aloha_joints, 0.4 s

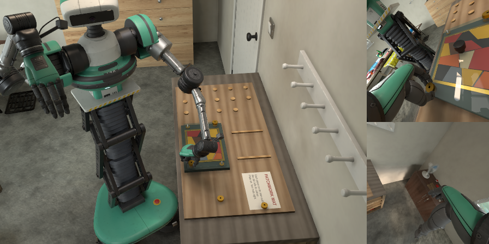R joints 120 43 -66 65 -103 106 -161, 508 -306 691, 0 0 -100, 100 0 0, 96, tips 15 -12 123, 21 106 124, 4 106 125, -13 107 122, -28 104 102. L joints 59 21 -76 47 91 -104 -143, 429 180 61, -5 -1 -100, 98 20 -5, 20, tips 15 -27 124, 24 -63 126, 6 -62 125, -10 -43 56, -22 -42 51. Torso joints 441. Base. Camera 1401 -438 1319, -64 39 -66, 54 84 -4
[1.022, 0.374, -1.329, 0.829, 1.588, -1.807, -2.499, 0.21, 0.015, -0.027, 0.124, 0.024, -0.063, 0.126, 0.006, -0.062, 0.125, -0.010, -0.043, 0.056, -0.022, -0.042, 0.051, 2.102, 0.743, -1.148, 1.134, -1.803, 1.845, -2.802, 1.00, 0.015, -0.012, 0.123, 0.021, 0.106, 0.124, 0.004, 0.106, 0.125, -0.013, 0.107, 0.122, -0.028, 0.104, 0.102, 0.441, 0.000, 0.000, 0.000]

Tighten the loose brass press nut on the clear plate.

[1.089, 0.300, -1.508, 0.849, 1.466, -1.876, -2.856, 0.05, 0.015, -0.036, 0.122, 0.023, -0.057, 0.124, 0.006, -0.059, 0.124, -0.011, -0.042, 0.056, -0.021, -0.042, 0.051, 2.101, 0.744, -1.148, 1.135, -1.803, 1.845, -2.802, 1.00, 0.015, -0.012, 0.123, 0.021, 0.106, 0.124, 0.004, 0.106, 0.125, -0.013, 0.107, 0.122, -0.028, 0.104, 0.102, 0.441, 0.000, 0.000, 0.000]
